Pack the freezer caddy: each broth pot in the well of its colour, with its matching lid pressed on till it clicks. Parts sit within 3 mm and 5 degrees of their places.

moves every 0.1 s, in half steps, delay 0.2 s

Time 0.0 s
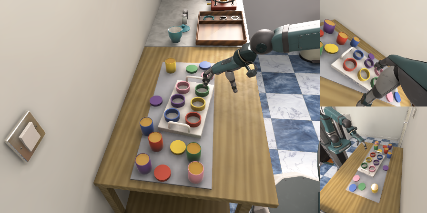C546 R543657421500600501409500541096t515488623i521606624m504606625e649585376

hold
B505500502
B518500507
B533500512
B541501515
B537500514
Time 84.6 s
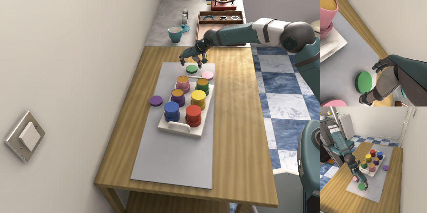C546 R522692505512596524411500545078t515500624i521594626m504593626e601610422

R501512499
hold
hold
R500500500
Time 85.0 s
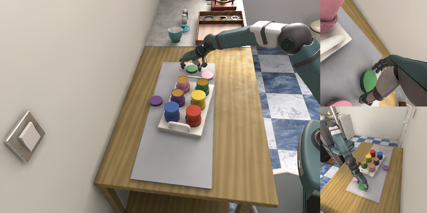C546 R523696505512596525411500545078t515500624i521594626m504593626e600611423

Rt500505500i500495500m500495500
Rt500511500i500489500m500489500
Rt500511500i500489500m500489500
Rt500511500i500489500m500488500
Rt500504500i500495500m500494499
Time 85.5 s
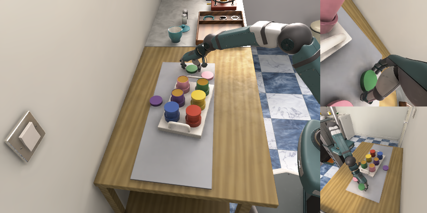C546 R523696505512596525411500545064t515507625i521586626m504586626e600611423

Ri500499500m500499499
Rt501510500i499496500m501499499
Rt501516499i499493499m501497499
R500498500
R500486500t500515498i500490499m500493499
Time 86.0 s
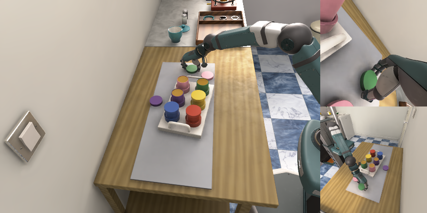C546 R523696505512596525411500545058t515509625i521582626m504582625e600611423

R499470499
R502448493
R504428483500498500500
R506418468500496500500
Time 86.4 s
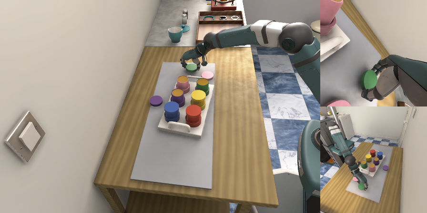C546 R522693505512596525411500545056t515511624i521582625m504582625e600610422

R508422449500494500500
R512438430500492500500
R514454414500492500500
R516472404499490499500
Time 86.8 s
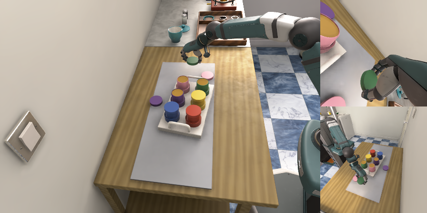C546 R524677498511596525409500543056t515510624i521582625m504582625e605602415

R516486402499490499500
R515496400499488499500
R515500400499488499500
R513500407500488500500
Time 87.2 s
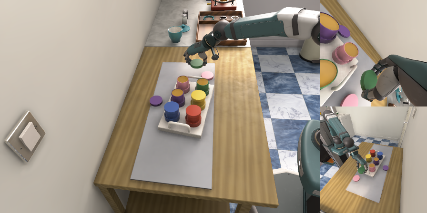C546 R527670479510596526407499536056t515510624i521582625m504582625e614593403

R512500416500488500500
R509500435499492499500
R503500459499494499500
R501502480
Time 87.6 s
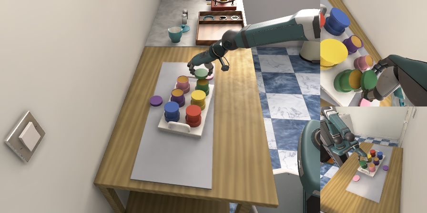C546 R530670459507596528404499527056t515510624i521582625m504582625e622588392

R499500493
hold
hold
R499510499t502519498i499489499m500493499
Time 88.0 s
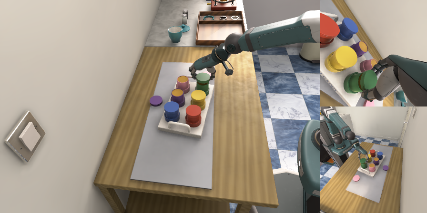C546 R531670454507596527403500524056t515510624i521582625m504582625e625587390

R500520497t503532494i499480497m500488498
R499524499t503539490i499475495m500485497
R500524500t503540490
R500524500t503541489i499474494m501484496
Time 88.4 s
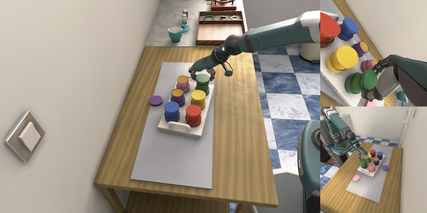C546 R531672454507596527403500524056t515511624i521581625m504582625e624587390

R500524500
R500522500
R500526500
R500526500499500499500
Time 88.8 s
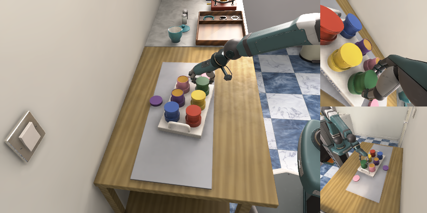C546 R531676454506596527403500524055t515511624i521580625m503581625e622587391

hold
R500510500
R500496500
R500478500
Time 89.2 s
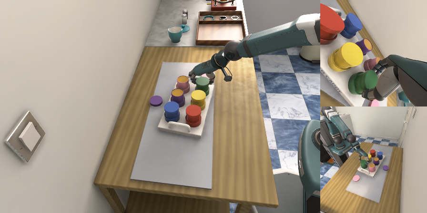C546 R531677454506596528403499524054t514511624i521580625m503581625e622588392

R500464500
R501470499
hold
R500496500
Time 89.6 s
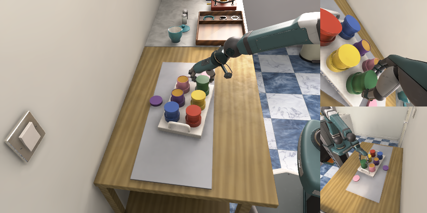C546 R531673454507596527403500524055t515511624i521580625m504581625e623587390

hold
R500500500
R500512500
R500524500
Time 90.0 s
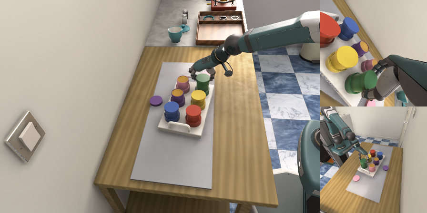C546 R531672453507596527403500524055t515511624i521580625m504581625e624587390

R500524500
R500518500
hold
R500502500
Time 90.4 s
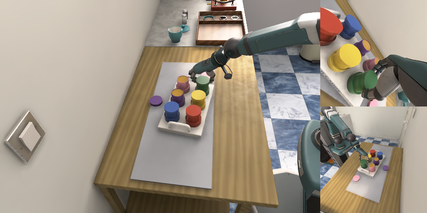C546 R531675454507596527403500524055t515511624i521580625m504581625e623587391

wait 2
Rt501522497i500487498m500492499
Rt500499500i500499500m500499500
R500502500t500498500i500502500m500502500
Rt500496500i500504500m500504500
Rt500491499i500510500m500510500
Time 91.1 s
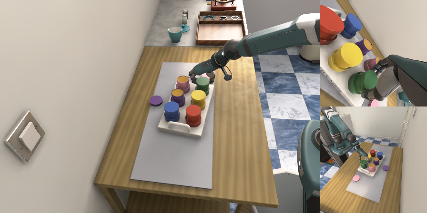C546 R531676454507596527403500524056t515510624i521580625m503581625e622587391

Rt501489499i500514500m501514500
Rt501493500i500508500m501508500
Rt500499500m501502500
R500492500
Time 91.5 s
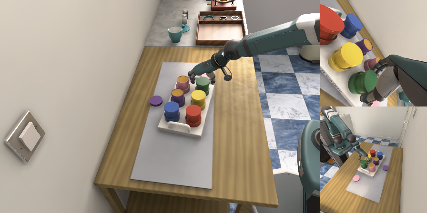C546 R531677454507596527403500524075t515501624i521591625m504591625e622587391

R500480503m500499500
R506474522500506500500
R516478553499514501500
R525490580497520500500
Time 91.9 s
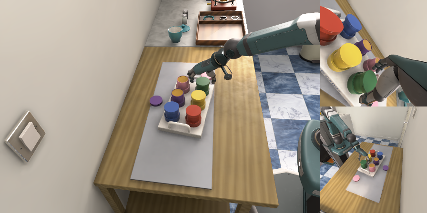C546 R531675454507596527403500524078t515500624i521593625m504593625e623587391

R528504596497522500500
R529516600499522501500
R531530599499522501500
R527546586499518501500
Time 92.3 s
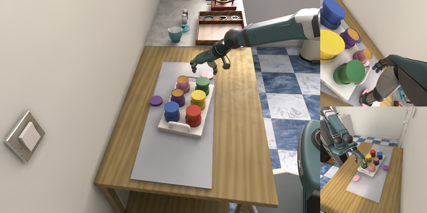C546 R535672468510597524407500536078t515500624i521593625m504593625e621589396

R522564566500512500500
R515564540500508500500
R508548520
R504528507
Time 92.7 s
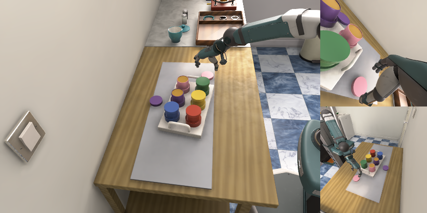C546 R540682486512597521412501548078t515500624i521593625m504593625e616593406

R503512503
hold
hold
hold
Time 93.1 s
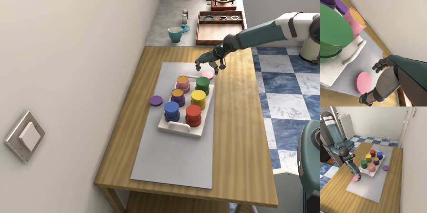C546 R541689489512597521413500550078t515500624i521593625m504593625e614595409

R501518499
R501534499
R500534500
R499524501
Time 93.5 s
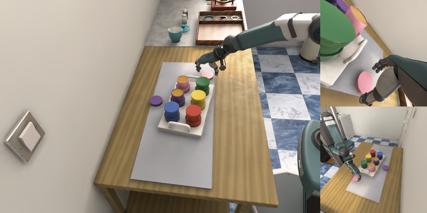C546 R542692488512597521413500550078t515500624i521593625m504593625e614596409

R500512500
hold
hold
hold
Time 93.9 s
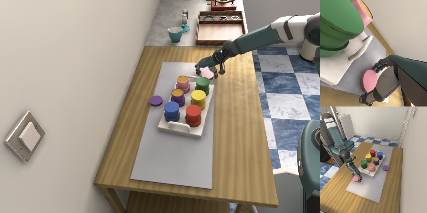C546 R541696489512597521413500550078t515500624i521593625m504593625e612597411

Rt500514500i500487500m500488500
hold
Rt500513500i500488500m500488500
Rt501500500i499500500m500501500
Rt501505500i499497500m500501500
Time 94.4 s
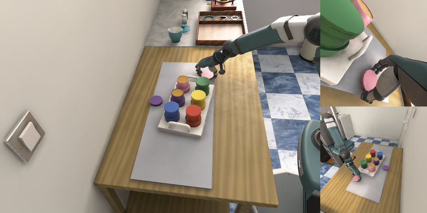C546 R541696489512597521413500550060t515509624i521584625m504584625e612597411

Rt501512500i500494500m500499500
Rt500514499i500491499m500496499
hold
R500494500t500515499i499488499m500494499
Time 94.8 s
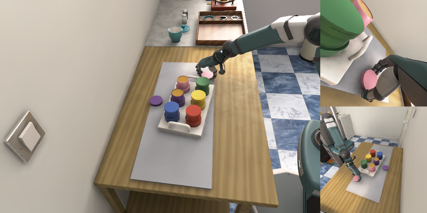C546 R541696489512597521413500550058t515511624i521583625m504584626e612597411

R499480499
R496458496
R490432492501498501500
R480420483500496500500
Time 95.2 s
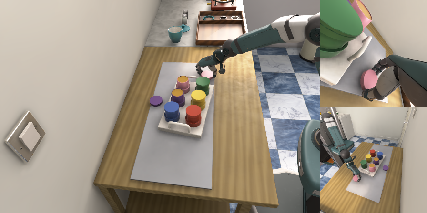C546 R541694488512597521413500550056t515511625i521582625m504583625e613596411

R466418471500492500500
R450430457500488500500
R436446445500484500500
R427466437500482500500
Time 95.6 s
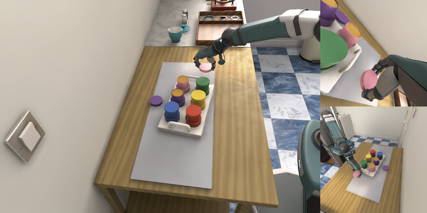C546 R537679485511597521412500547056t515511625i521582625m504583625e616593405

R424484434500482500500
R424494434500482500500
R427498437500482500500
R439500448500486500500
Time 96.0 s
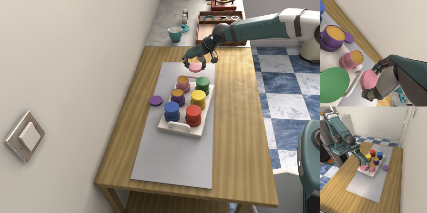C546 R523670473508597523406500535056t515511625i521582625m504583625e613593401

R458500463499492501500
R476500476499496501500
hold
hold
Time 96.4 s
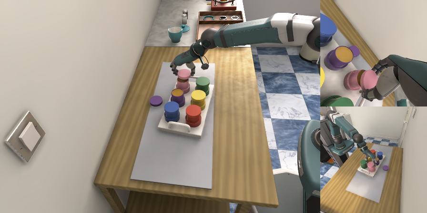C546 R510670462506597523403500526056t515511625i521582625m504583625e607595400

hold
R500510497t501520497i500487499m500494499
R500520497500498500500t502532493i500479497m500490498
R500524497t503540489i499474495m500487497
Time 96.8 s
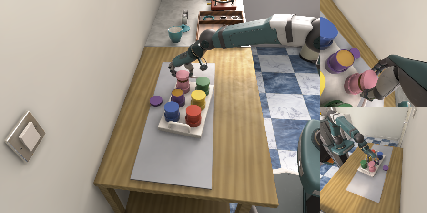C546 R509670461506597523403500525056t515511625i521582625m504583625e607595400

R500524500
R500524500t503540489i499472494m501485497
R500524500500500500500
R500522500
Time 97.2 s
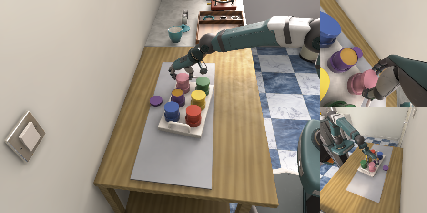C546 R509675460506597524403500524055t514513624i521582625m503583625e606596400

R500528500
R500528500
hold
R500510500
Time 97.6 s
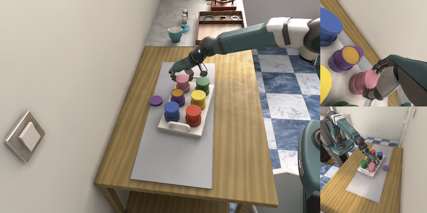C546 R509677460505597524403499524054t513513624i522581625m504582625e605596401

R500496500
R500478500
R500464500
R500468500
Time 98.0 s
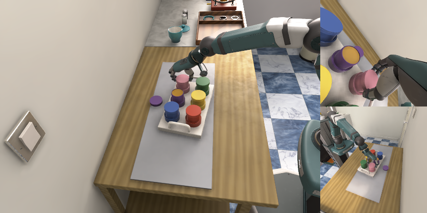C546 R509677460505597524403499524054t513512624i522581625m504582625e606596400

hold
hold
hold
R500512500
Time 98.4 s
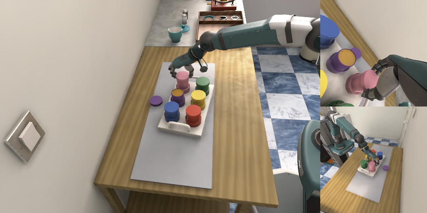C546 R509672460506597524403500524054t513512624i523581625m504582625e607595400

R500524500
R500524500
R501518499
hold
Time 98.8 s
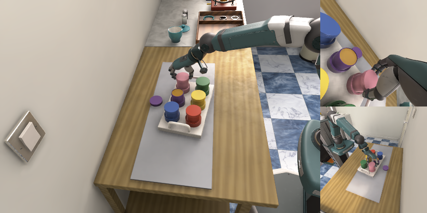C546 R509674460506597524403500524054t513512624i523581625m504582625e606596400

R500502500
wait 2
R500502500t503521497i499486499m500493499
Rt500499500i500499500m500499500
Rt500498500i500502500m500502500
Rt500496500i500504500m500504500
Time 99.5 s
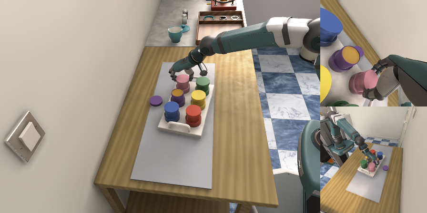C546 R509677460506597524403500524055t513512624i523581625m504582625e606596401

Rt501490499i500510500m500511500
Rt502486499i499513500m500513500
Rt502492500i499507500m500506500
Rt501498500
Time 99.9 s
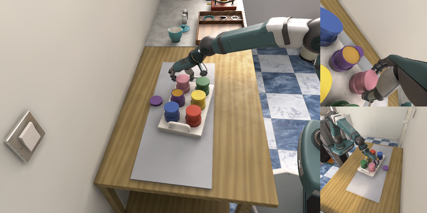C546 R509677460506597524403500524066t513507624i523587625m504588625e605596401

R500492500t501502500i499498500m500498500
R499478499
R482468492500496500500
R451468482501490499500
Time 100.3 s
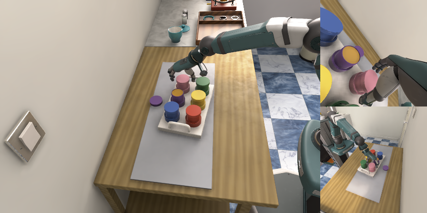C546 R509676460506597524403500524080t515499624i522594625m504594625e606596400

R423480472503486500500
R408498465503484500500
R406518462503484500500
R407538460503484500500
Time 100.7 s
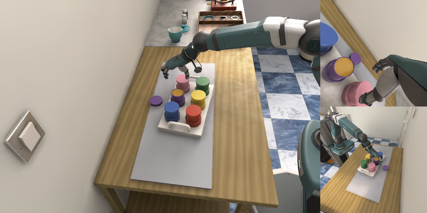C546 R499670457505597525402500518078t515500624i521593625m504593625e601598401

R421556467503486500500t500501501
R442570475501490501500
R464568484
R483554491
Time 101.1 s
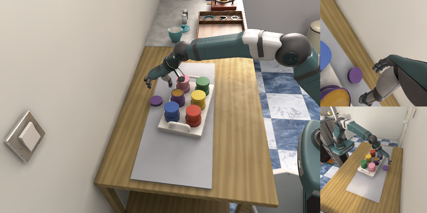C546 R480678450503596527400501507078t515500624i521593625m504593625e587609402

R496532496501498501500
R499512499
hold
hold
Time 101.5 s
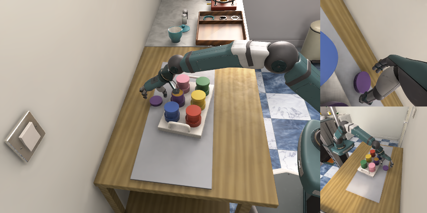C546 R476689448501596528400500504077t515501625i521593625m504593625e582614403

hold
R501516501
R501532501
R500534500
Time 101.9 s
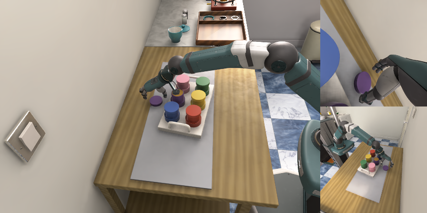C546 R475690447501596528400500504077t515501625i521593625m504593625e582614403

R500526500
hold
R500504500
hold
